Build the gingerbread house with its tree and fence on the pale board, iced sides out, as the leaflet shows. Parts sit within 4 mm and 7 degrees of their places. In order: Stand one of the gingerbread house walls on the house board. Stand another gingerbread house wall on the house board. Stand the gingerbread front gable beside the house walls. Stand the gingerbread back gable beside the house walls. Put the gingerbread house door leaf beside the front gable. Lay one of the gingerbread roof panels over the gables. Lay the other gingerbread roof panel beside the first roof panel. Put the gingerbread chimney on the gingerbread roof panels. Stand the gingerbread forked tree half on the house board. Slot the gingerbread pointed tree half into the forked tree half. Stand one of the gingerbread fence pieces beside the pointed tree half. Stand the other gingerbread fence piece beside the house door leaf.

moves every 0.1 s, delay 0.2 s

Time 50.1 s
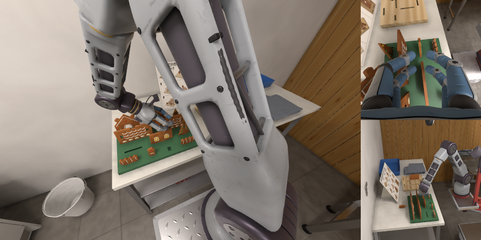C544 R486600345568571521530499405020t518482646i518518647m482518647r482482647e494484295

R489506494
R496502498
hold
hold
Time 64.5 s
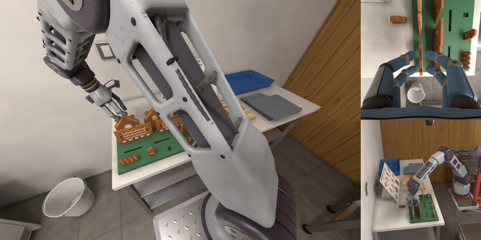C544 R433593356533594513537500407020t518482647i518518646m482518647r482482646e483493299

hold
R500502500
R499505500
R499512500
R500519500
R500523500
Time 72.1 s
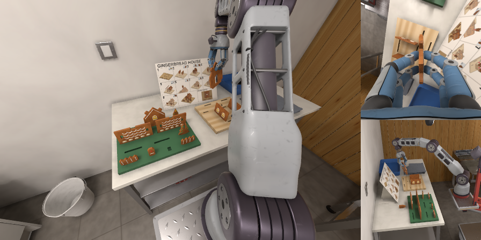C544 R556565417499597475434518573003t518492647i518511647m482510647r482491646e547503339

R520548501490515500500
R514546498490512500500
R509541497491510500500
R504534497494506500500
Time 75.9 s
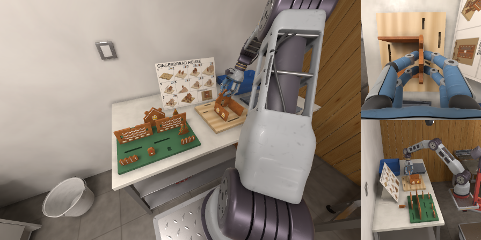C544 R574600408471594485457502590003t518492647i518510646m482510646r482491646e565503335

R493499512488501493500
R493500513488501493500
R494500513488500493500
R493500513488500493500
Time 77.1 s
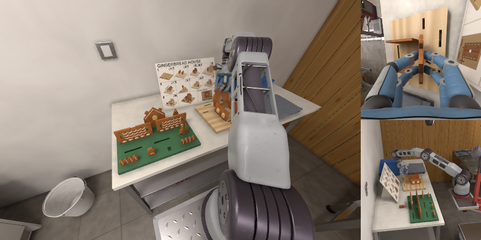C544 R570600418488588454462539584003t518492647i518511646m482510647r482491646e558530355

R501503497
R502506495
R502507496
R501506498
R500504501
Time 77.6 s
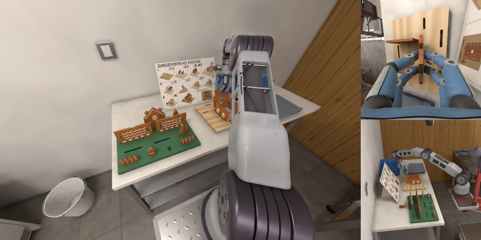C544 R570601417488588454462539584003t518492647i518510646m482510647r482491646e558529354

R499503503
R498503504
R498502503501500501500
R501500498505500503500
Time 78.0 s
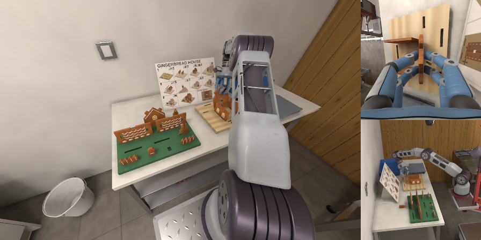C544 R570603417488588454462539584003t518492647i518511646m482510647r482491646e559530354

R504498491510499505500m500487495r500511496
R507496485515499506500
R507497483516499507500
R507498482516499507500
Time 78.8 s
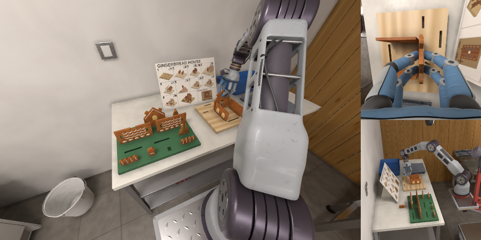C544 R573603410476595480457508590003t518492647i518511646m482509647r482490646e562506338

R502501499
R500500500500500500500
hold
hold
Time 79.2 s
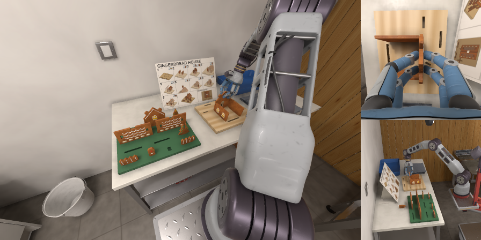C544 R574603408470594484457501590003t518492647i518511646m482509647r482490646e565505336

R501502500500500501500t500510495i500486494m500488494r500513494
R502504501499500502500
R502504501
R501503500
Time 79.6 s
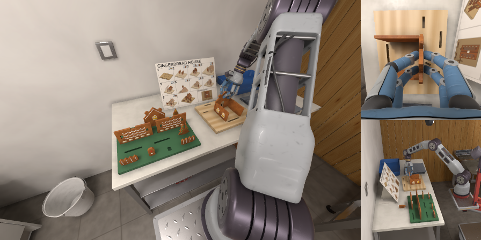C544 R575604408470594484457501590003t518492647i518511646m482509647r482490646e565505336

hold
R500501500
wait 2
Rt500505498i500493497m500493498r500506498
Rt500499500i500499500m500499500r500501500
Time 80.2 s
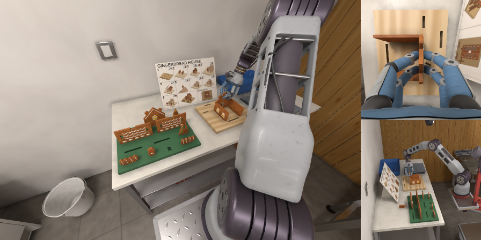C544 R575605408469594484457501590004t518491647i518511646m482510647r482490646e566506337

Ri500501500m500501500r500499500
hold
Rt500500499i500501500m500501500r500499500
Rt500499500i500501500m500501500r500499500
Rt500495500i500505500m500505500r500495500
Rt500492500i500507500m500507500r500493500
Ri500505500m500505500r500495500
Ri500502500
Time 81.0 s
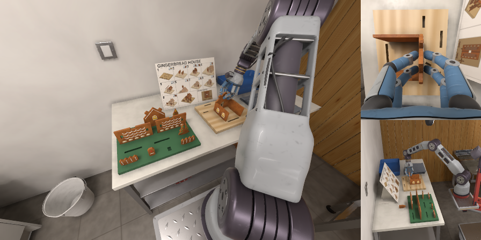C544 R575605408469594484457501590010t518488647i518514646m482513647r482487646e566506337

Rt500499500r500499500
hold
hold
hold
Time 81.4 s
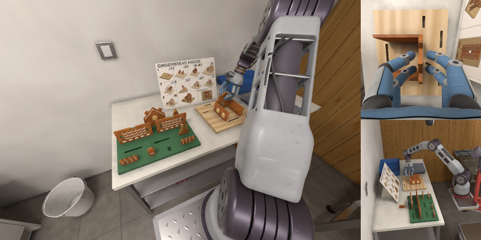C544 R575605408469594484457501590021t518482646i518518647m482518647r482482646e566506337

R500491500
R500482500
R500472500
R498468500
R490465496499500502500
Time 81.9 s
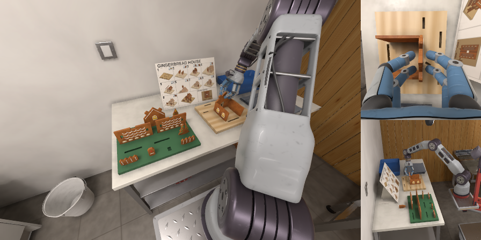C544 R575602408469594484457501590021t518482647i518518647m482518647r482482647e566505336

R479466492499501503500
R464476487498501504500
R453486483498501505500
R448495482497500506500
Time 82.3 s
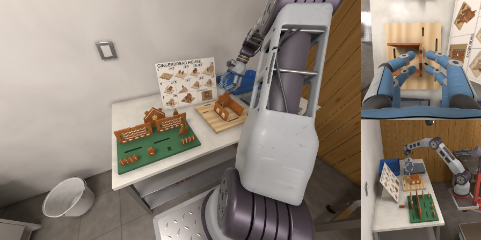C544 R571589407467593483458501591021t518482647i518518647m482518647r482482647e563500332

R447498481497501506500
R447502480497501506500
R447503480497501507500
R447504480497501507500
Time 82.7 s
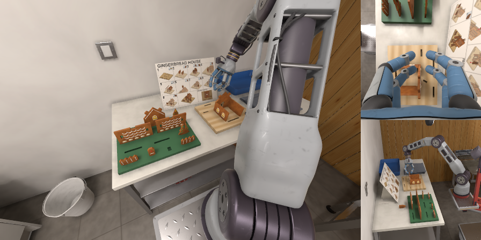C544 R551585400460590481458501591021t518482647i518518647m482518647r482482647e555493326

R447505481497501507500
R447505480498501507500
R448506481497501507500
R447505480497501507500
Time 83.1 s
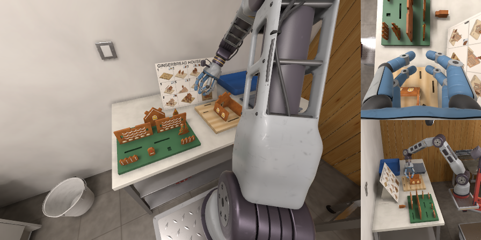C544 R529586392452585478460501592021t518482647i518518647m482518647r482482647e547488322

R448506481497501507500
R447506480498501507500
R448506481498501506500
R450505481498501506500
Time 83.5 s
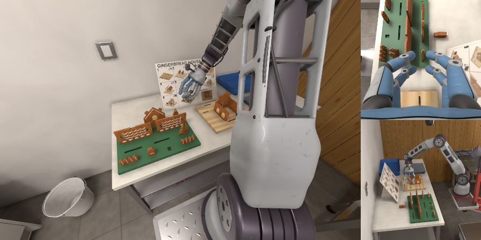C544 R507588384444579476461501592021t518482647i518518647m482518647r482482647e540486320

R453505483498501505500
R458505485498501504500
R463504486499501504500
R470503489499501503500
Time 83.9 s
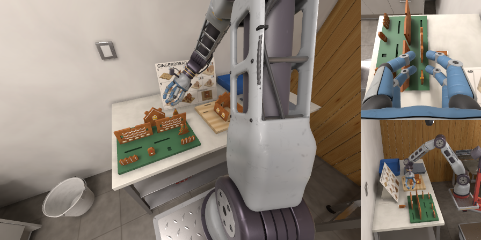C544 R487590377438574475462500593021t518482647i518518647m482518647r482482647e533485318

R476502491
R486501495500500501500
R495500498500500501500
hold
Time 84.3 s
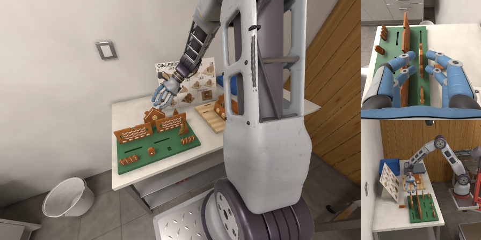C544 R474592372435572474463500593021t518482647i518518647m482518647r482482647e528485317

hold
hold
R500502500
R500505500499500500500
R500513500
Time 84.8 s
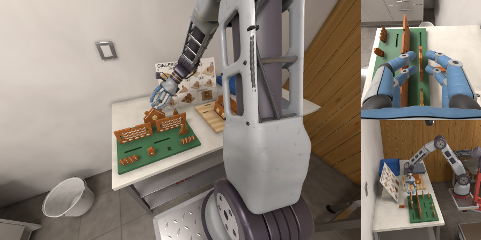C544 R472592372435571474463500593021t518482647i518518647m482518647r482482647e527485317

R501520500
R501525500
R500525500
R500519500
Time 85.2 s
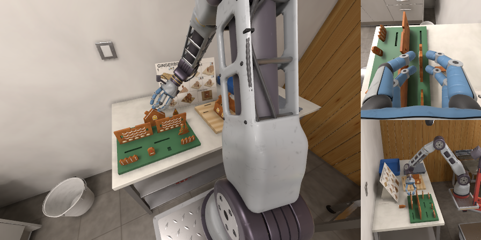C544 R472596372435571473463501593021t518482647i518518647m482518647r482482647e527487320

R500511500
R500504500
hold
hold
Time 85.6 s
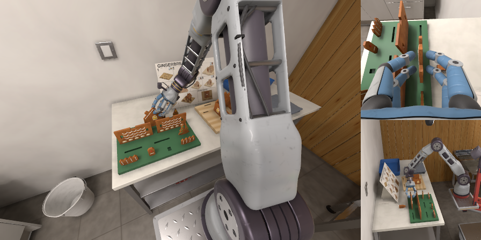C544 R472604372435571473463501593021t518482647i518518647m482518647r482482647e526490324

hold
Rt500503500i500497500m500496500r500503500
Rt500505500i500495500m500494500r500505500
Rt500505500
Rt500505500i500495500m500494500r500505500
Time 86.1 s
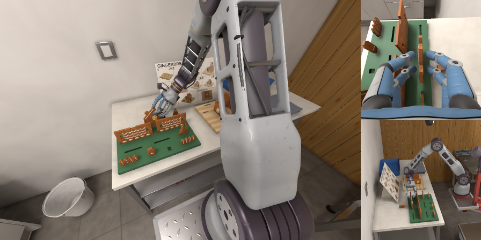C544 R472604372435571473463501593018t518483647i518517647m482516647r482483647e526491324

Rt500505500i500495500m500494500r500505500
Rt500505500i500495500m500494499r500505500
Rt500501500i500495500m500499499r500505500
Rt500502499i500497499m500495498r500503499
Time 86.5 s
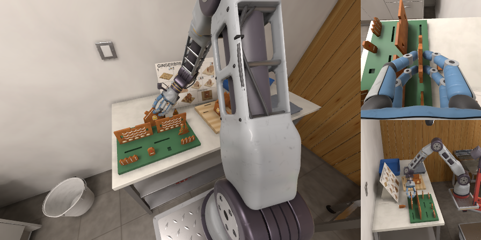C544 R472604372435571473463501593006t518489647i518511647m482511648r482489647e526491324

Rt500506497i500492496m500489495r500508496
Rt500510496i500488494m500484493r500512494
Rt500510496i500487494m500484493r500514494
hold
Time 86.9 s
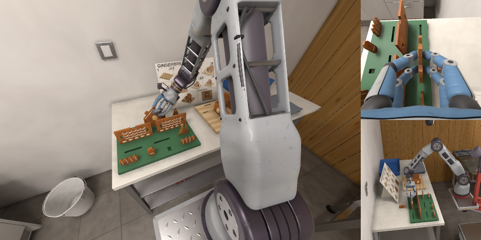C544 R472604372435571473463501593004t518490647i518510646m482510647r482490647e526491324

Rr500513494
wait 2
R500494500
R500486500
R501477500
R502471500501500501500
R507464499502500501500
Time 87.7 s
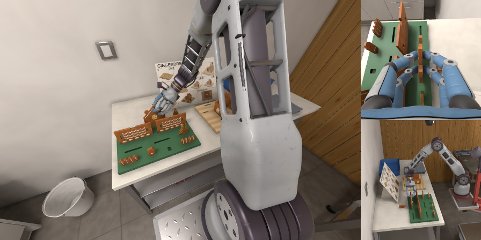C544 R472602372435571473463501593003t518490647i518510646m482509647r482490646e526490323

R513460498502500501500
R524459498503500500500
R535462497503499500500
R545468496503499501500
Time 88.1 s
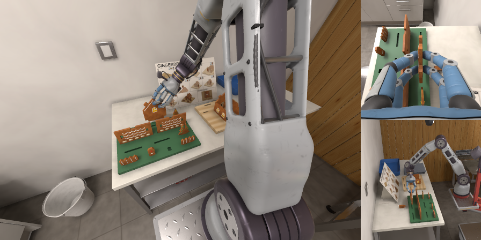C544 R475588372434571475463498593003t518490647i518510646m482509647r482490646e529483315

R551475495503499501500
R554480495504499501500
R556484495504499501500
R557489496504499501500
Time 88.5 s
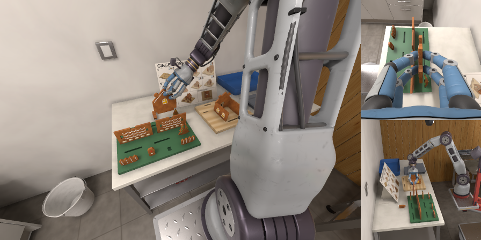C544 R492575370434572478463494593003t518491647i518510646m482509647r482490646e537477305

R557491496505499501500
R558493495505499500500
R558495495504499500500
R558497496504499500500
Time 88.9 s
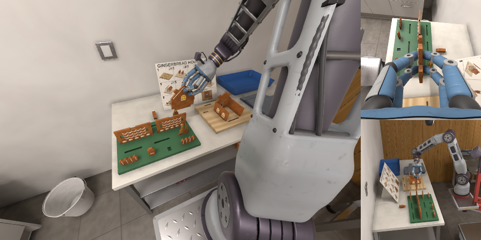C544 R514570368433572482462487592003t518491647i518510646m482509647r482490646e545475299

R558499497505499501500
R558500497505499501500
R559502498504499501500
R558504499504499501500
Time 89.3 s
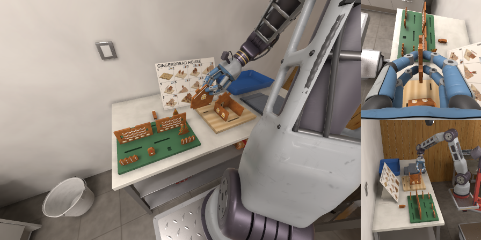C544 R538568366432572486461480590003t518491647i518510646m482509647r482490646e553475297

R558506499504499501500t500509496m500486494
R557508500504499500500
R557511501504499500500
R555517503504499501500
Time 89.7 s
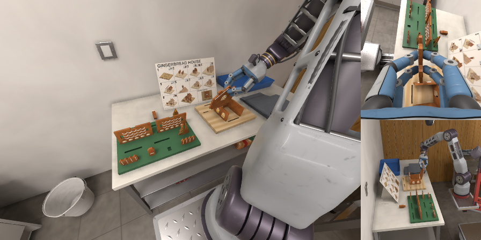C544 R561569365431571490461474588003t518491647i518510646m482509647r482490646e563478300

R552523505504499501500
R543531508504499501500
R533536511504499500500
R520539511
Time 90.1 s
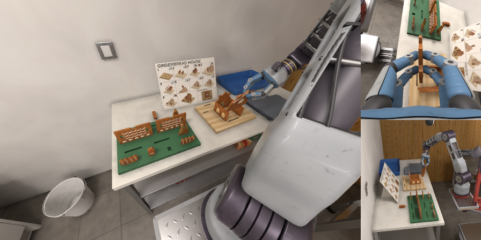C544 R584576366430571493460468586003t518491646i518510646m482509647r482490646e576485305

R509537510502500500500
R502532507
R500526505501500500500
R500515502
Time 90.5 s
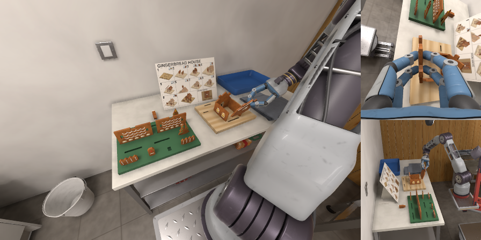C544 R593591370429571495459465584003t518491646i518510646m482509647r482490646e585494313

hold
R500500500
hold
hold
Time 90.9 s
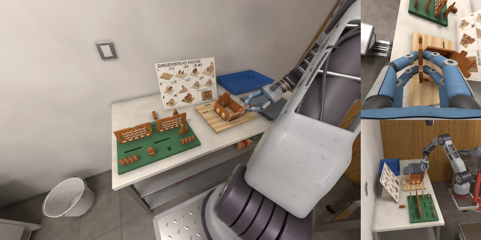C544 R593598371429571496459464584003t518491646i518510646m482509647r482490646e588497316

R499504502501500501500
R498508504
R499509504501500501500
R499506502
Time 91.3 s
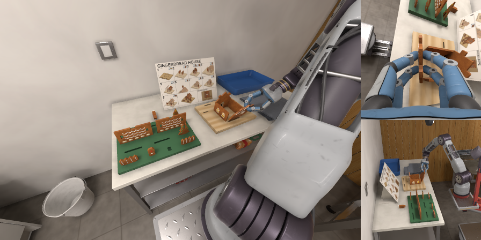C544 R593598372429570496460464584003t518491646i518510646m482509647r482490646e588498316

R501504499
R501503497
R502502496
R501501497499500500500
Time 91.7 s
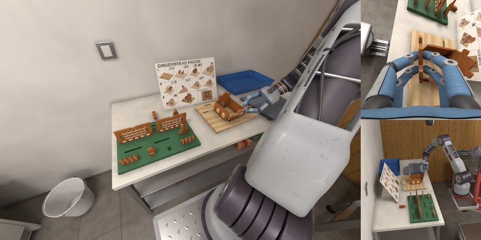C544 R593601372429570497460463584003t518491646i518510646m482509647r482490646e589499317

R499500502495500498500
R496498509490501495500
R493498515485501493500
R491498516483501492500
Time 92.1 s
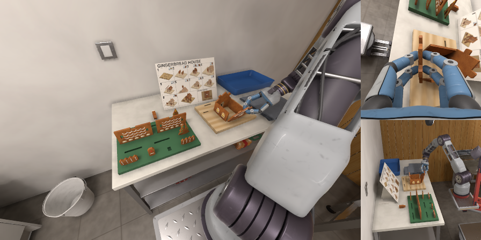C544 R593602372429570495460465585003t518491647i518510646m482509647r482490646e589499318

R491500517484501493500
R492501516486501494500
R496504513488500497500m500487495r500514494
R499504509491500500500
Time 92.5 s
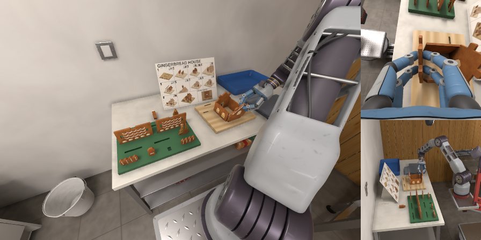C544 R590601377436574481458488590003t518491647i518510646m482509647r482490646e585503325

R501504504
hold
R500499500500500501500
hold
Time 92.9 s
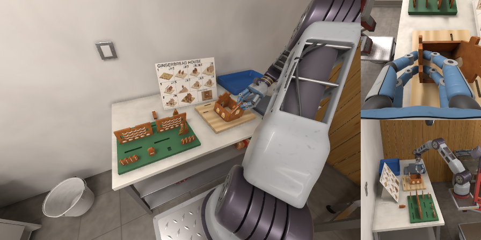C544 R590603381437572471458500591003t518491646i518510646m482509647r482490646e584509331

hold
R500500500
R501501501
R502503501500500501500
R502504501499500502500
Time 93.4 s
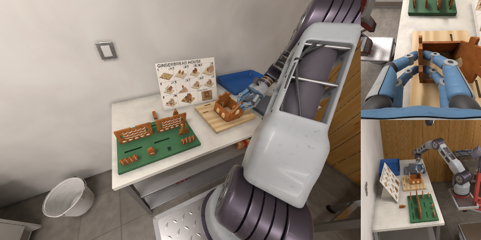C544 R590603381437572471458500591003t518491646i518510646m482509647r482490646e585509331

R501504501
hold
R500501500
hold
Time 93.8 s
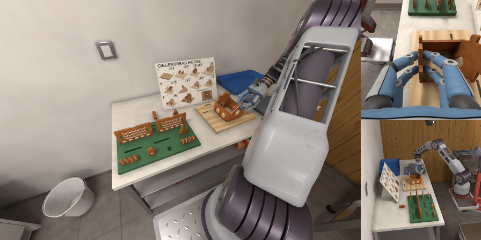C544 R590604381435570470458500591003t518491646i518510646m482509647r482490646e586511332

hold
Rt500505498i500493497m500493497r500507497
Rt499500500i500499500m500499500r500501500
Rt500499500i500501500m500501500r500499500
hold
Rt500499500i500501500m500501500r500499500
Rm500501500
Rt500495500i500505500m500505500r500495500
Rt500493500i500507500m500508500r500494500
Rt500495500i500505500m500506499
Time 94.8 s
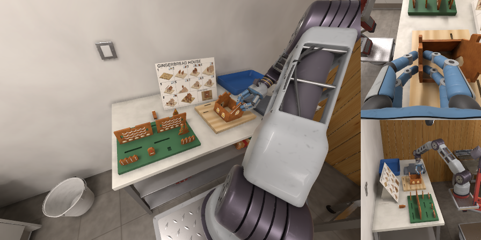C544 R590604381436570470458500591008t518488647i518512647m482511648r482488647e586511332

Ri500503500
hold
hold
hold
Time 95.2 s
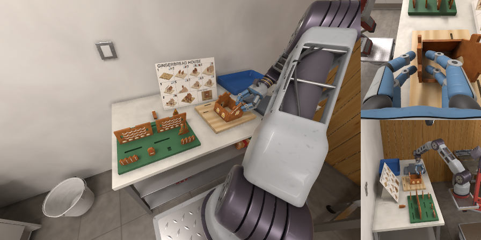C544 R590604381435570470458500591019t518482647i518518647m482518647r482482647e586511332

hold
R500491500
R500480500
R500469500501500499500
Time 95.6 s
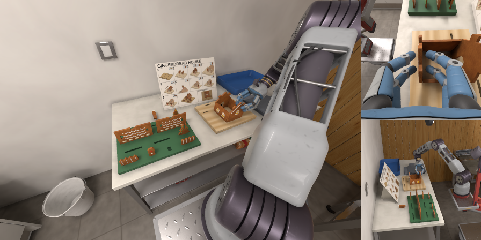C544 R590604381435570470458500591020t518482647i518518647m482518647r482482647e586511332

R498465499502499498500
R489460495505494496500
R479462490508489494500
R465471483507485494500
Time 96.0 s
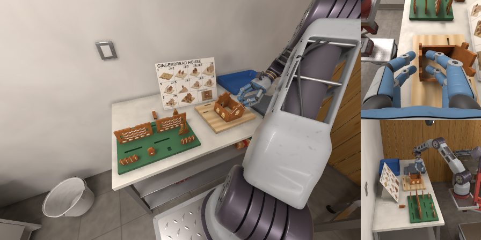C544 R590594381437572471458500591020t518482647i518518647m482518647r482482647e583506329

R457485479505482495500
R453495478503480496500
R456499479503479496500
R459502480503479497500
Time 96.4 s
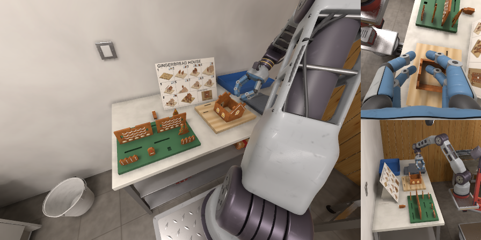C544 R578582376448579467441495581020t518482647i518518647m482518647r482482647e570492320

R462504481503480497500
R464504483503480497500
R465504484503480498500
R467504485502479498500
